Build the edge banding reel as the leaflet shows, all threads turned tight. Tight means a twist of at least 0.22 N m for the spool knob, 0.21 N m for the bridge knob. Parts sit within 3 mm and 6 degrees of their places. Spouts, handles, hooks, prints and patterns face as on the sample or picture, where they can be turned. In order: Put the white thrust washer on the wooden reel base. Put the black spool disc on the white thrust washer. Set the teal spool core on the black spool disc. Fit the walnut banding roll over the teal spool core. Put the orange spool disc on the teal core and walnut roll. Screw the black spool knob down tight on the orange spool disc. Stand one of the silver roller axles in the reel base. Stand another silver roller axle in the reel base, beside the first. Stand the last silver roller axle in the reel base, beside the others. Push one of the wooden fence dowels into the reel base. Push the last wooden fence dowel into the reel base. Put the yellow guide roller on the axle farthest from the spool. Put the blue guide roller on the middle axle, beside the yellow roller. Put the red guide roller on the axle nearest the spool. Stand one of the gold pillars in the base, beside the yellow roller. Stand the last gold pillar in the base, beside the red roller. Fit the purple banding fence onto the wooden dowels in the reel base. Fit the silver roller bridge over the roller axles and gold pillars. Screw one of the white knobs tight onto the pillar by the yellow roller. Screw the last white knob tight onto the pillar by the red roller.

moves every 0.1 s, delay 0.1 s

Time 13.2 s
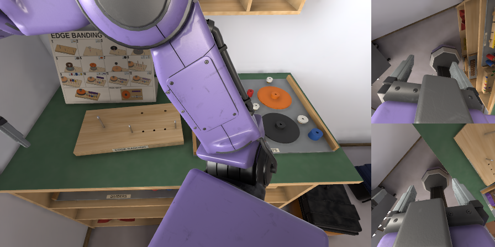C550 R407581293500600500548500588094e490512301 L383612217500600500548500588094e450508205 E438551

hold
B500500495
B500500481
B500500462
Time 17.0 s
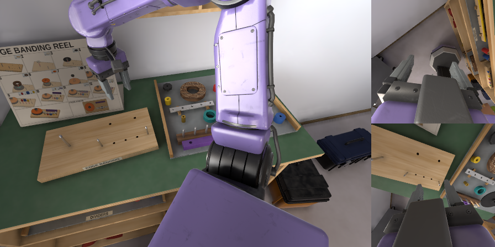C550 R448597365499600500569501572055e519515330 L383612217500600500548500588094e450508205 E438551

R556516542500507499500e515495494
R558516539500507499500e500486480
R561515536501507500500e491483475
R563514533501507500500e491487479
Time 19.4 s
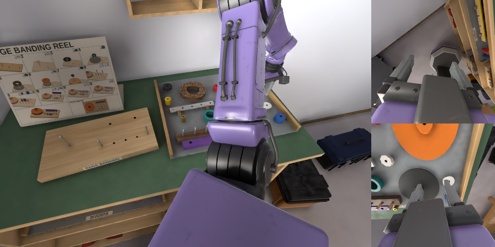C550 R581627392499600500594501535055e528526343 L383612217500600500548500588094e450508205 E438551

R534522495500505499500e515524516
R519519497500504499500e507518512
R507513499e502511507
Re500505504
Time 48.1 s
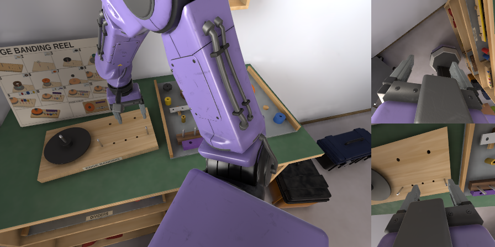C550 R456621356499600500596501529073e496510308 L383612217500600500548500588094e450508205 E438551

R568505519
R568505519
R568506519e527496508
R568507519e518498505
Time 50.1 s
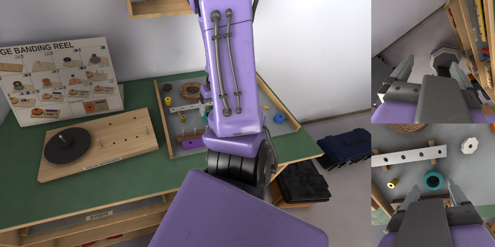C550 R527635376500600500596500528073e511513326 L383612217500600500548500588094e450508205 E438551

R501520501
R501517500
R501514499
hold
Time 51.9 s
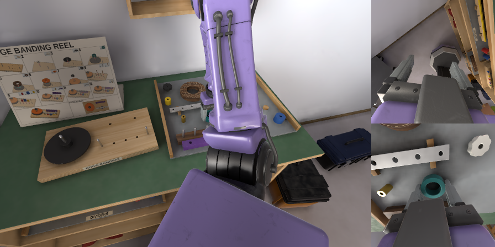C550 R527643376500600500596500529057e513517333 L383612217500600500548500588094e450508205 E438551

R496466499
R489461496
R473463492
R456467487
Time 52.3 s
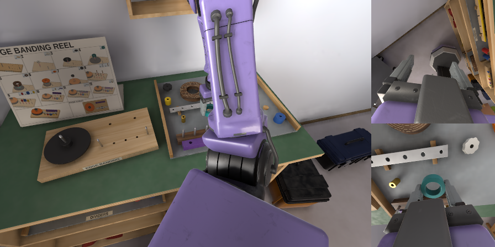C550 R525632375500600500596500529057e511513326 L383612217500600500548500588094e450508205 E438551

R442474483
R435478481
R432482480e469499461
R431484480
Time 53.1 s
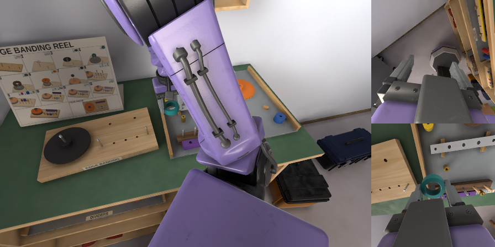C550 R485618364501600500596499528057e492510301 L383612217500600500548500588094e450508205 E438551

R429490479
R429491479e487506488
R428492480e493504498
R428492480e496503506
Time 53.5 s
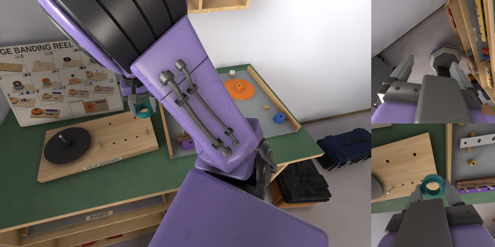C550 R462615358501600500596499528057e486513293 L383612217500600500548500588094e450508205 E438551

R428492480e494505509
R428491480e491507512
R428491479e486511511
R429492479e484514514
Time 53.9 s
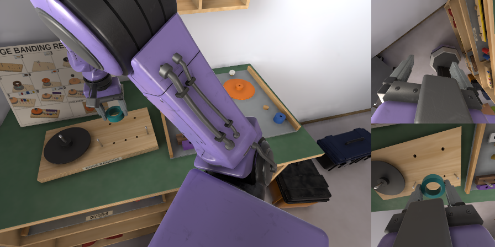C550 R438612352501600500596499529057e484514295 L383612217500600500548500588094e450508205 E438551

R429492480e479518512
R429492480e477521514
R430493480e474526515
R432495481
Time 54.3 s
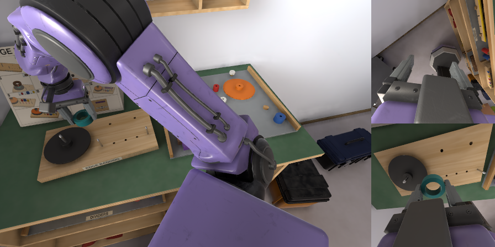C550 R415610345501600500596499529057e477520299 L383612217500600500548500588094e450508205 E438551

R441501484
R452508487
R470520491
R484530496
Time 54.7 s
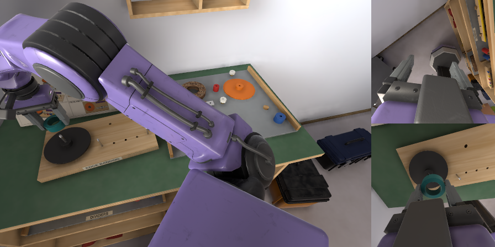C550 R396610340501600500596499528057e468530303 L383612217500600500548500588094e450508205 E438551

R494538499
R499541500
R500537500
R500528500e496509508
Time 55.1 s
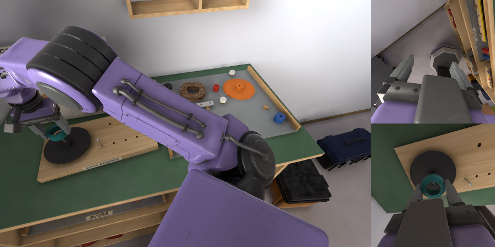C550 R394622339500600500596500528057e464537304 L383612217500600500548500588094e450508205 E438551

R500516500e499505508
hold
hold
hold
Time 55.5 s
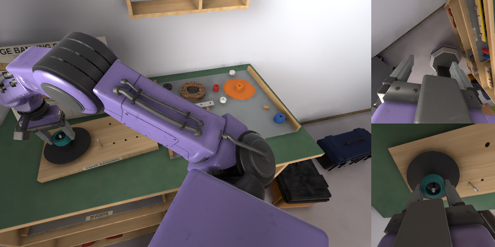C550 R394628339500600500596500529057e463539306 L383612217500600500548500588094e450508205 E438551

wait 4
R501500500
R501501498
R501503498
R501505498
R501506499
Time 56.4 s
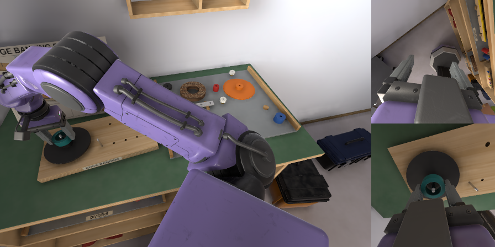C550 R394628339500600500596500528057e463539306 L383612217500600500548500588094e450508205 E438551

R500506499
R500506500
R500506500
R500506500
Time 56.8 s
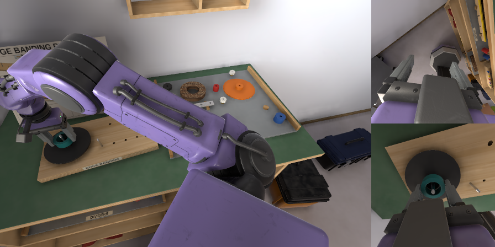C550 R394630339500600500596500529057e463540306 L383612217500600500548500588094e450508205 E438551

R500507500
R500507500
R500506500
R500506500
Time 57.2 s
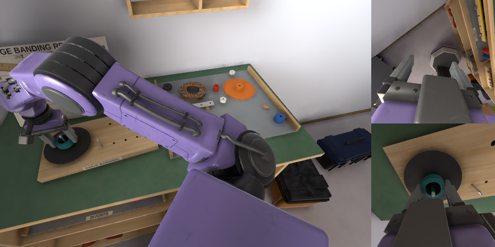C550 R394633339500600500596500528057e462541306 L383612217500600500548500588094e450508205 E438551

R500506500
R500505500
hold
hold
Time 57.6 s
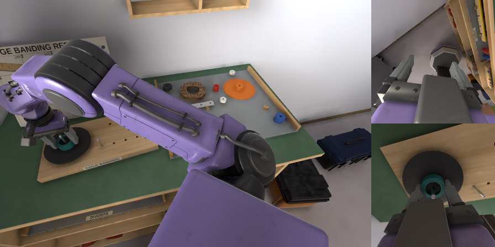C550 R394635339500600500596500528057e462542307 L383612217500600500548500588094e450508205 E438551

R501502500500500500510
hold
hold
R500500500
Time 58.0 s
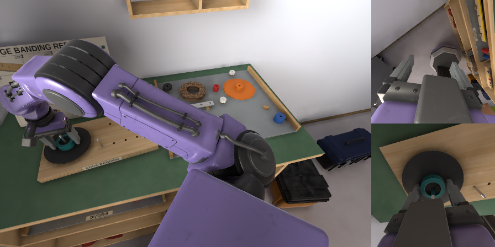C550 R394635339500600500596500528067e462542307 L383612217500600500548500588094e450508205 E438551

hold
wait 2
R500489500
R500478500
R500464500
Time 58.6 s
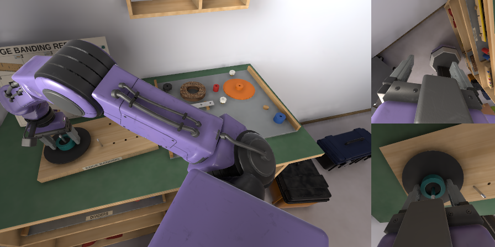C550 R394635339500600500596500529067e462542306 L383612217500600500548500588094e450508205 E438551

R502457500
R508460505
R517468511500500500483
R532480521
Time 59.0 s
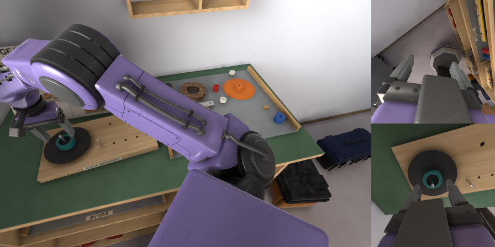C550 R395622339499600500596501528067e465536306 L383612217500600500548500588094e450508205 E438551

R545491529
R554499535
R558503537
R559504538
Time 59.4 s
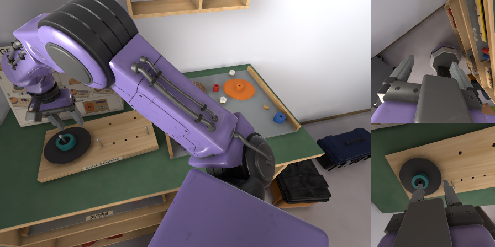C550 R407618348499600500596501528050e473527308 L383612217500600500548500588094e450508205 E438551

R559505538500500499500
R559505538
R560506538
R560506538
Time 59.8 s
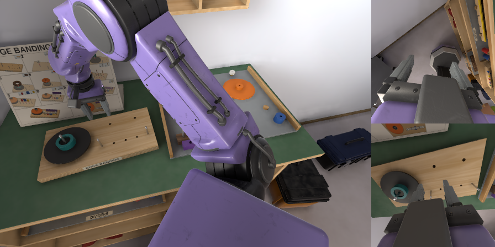C550 R426619360499600500596501529050e482521313 L383612217500600500548500588094e450508205 E438551

R560506538
R559505538
R559505538
R559505538
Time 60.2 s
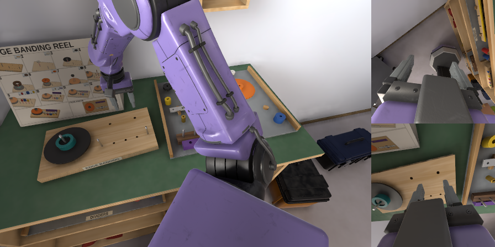C550 R446621372499600500596501529050e491518320 L383612217500600500548500588094e450508205 E438551

R559505538
R559506538
R559506538
R559506539
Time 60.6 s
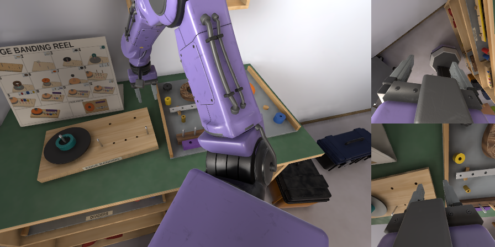C550 R465623385499600500596501529050e501517327 L383612217500600500548500588094e450508205 E438551

R559506538
R559505538
R559505538
R560505539
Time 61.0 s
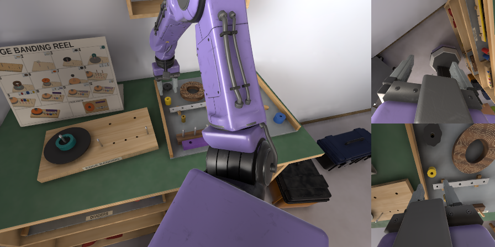C550 R485625397499600500596501529050e511520335 L383612217500600500548500588094e450508205 E438551

R559506538
R559507538
R557508537
R551512533
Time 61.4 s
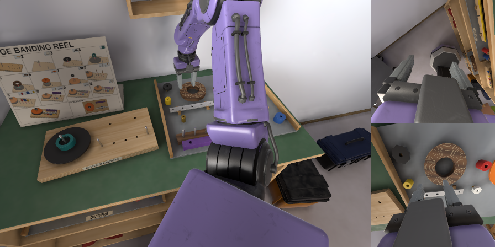C550 R504626410499600500596501529050e520525342 L383612217500600500548500588094e450508205 E438551

R542515526
R527517517
R514516509
R505512503
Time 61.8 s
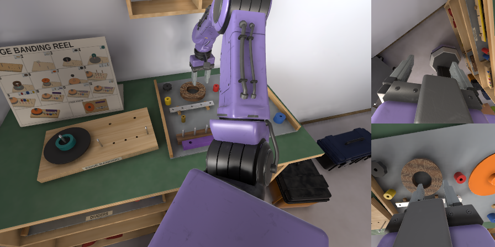C550 R519631419500600500596501528050e527532348 L383612217500600500548500588094e450508205 E438551

R501506501
hold
hold
hold
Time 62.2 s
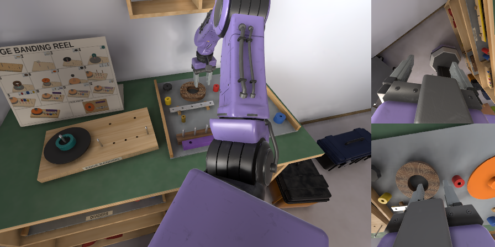C550 R521634420500600500596500528050e528534349 L383612217500600500548500588094e450508205 E438551

R500507500
R500514500
R500518500
R500516500
R500511500
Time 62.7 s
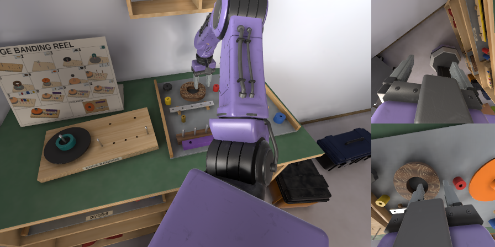C550 R521637420500600500596500528050e527536350 L383612217500600500548500588094e450508205 E438551

R500505500
hold
R500500500500500500460
R500500500500500500460
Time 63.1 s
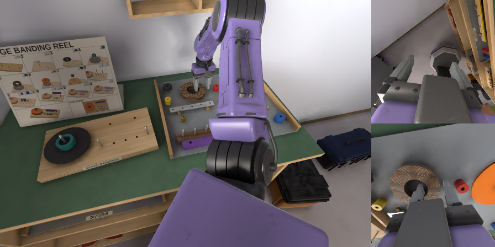C550 R521640420500600500596500528050e527537351 L383612217500600500548500588094e450508205 E438551

R500500500500500500460
R500500500500500500490
R500500500500500500490
R500500500500500500490
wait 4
R500489500
R499477499
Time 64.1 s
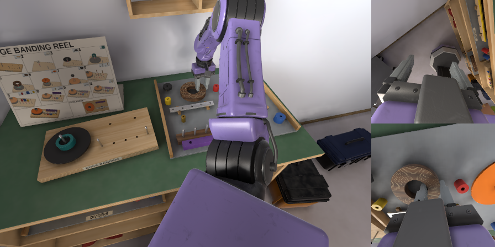C550 R521640420500600500596500528034e527537351 L383612217500600500548500588094e450508205 E438551

R496467497
R491463493
R477466484
R462472475
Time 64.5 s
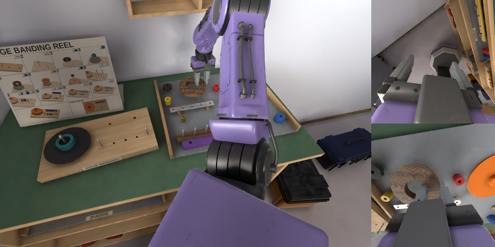C550 R519630419500600500596500528034e527532348 L383612217500600500548500588094e450508205 E438551

R451480466
R444485461
R442487459
R441489459
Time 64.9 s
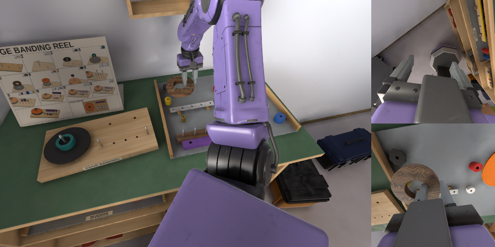C550 R503623408500600501596499528034e520523340 L383612217500600500548500588094e450508205 E438551

R441489459
R441490459
R441489459
R441489459
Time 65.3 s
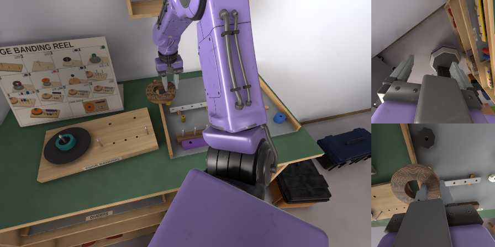C550 R483620395500600501596499528034e510518332 L383612217500600500548500588094e450508205 E438551

R441489459
R441489459
R441489459
R440489459
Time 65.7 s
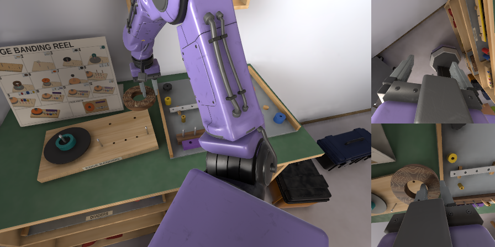C550 R464616382501600500596499528034e501515323 L383612217500600500548500588094e450508205 E438551

R440489459
R441489459
R441490459
R441490459
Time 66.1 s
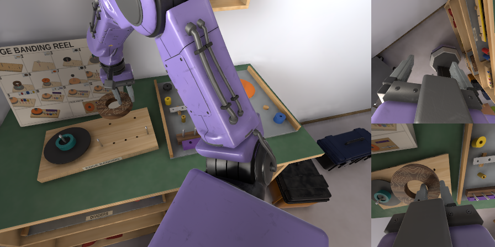C550 R444613369501600500596499528034e492515315 L383612217500600500548500588094e450508205 E438551

R441489459
R440489459
R440489459
R442491460
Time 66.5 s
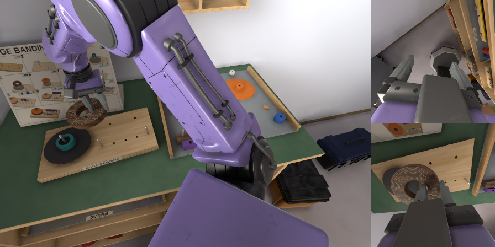C550 R425609356501600500596499528034e484517309 L383612217500600500548500588094e450508205 E438551

R447495463
R454501468
R468512478
R481522487
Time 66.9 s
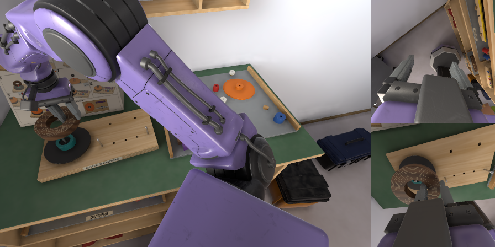C550 R408608345501600500596499528034e475523304 L383612217500600500548500588094e450508205 E438551

R491533494
R497538498
R500534499
R500526500
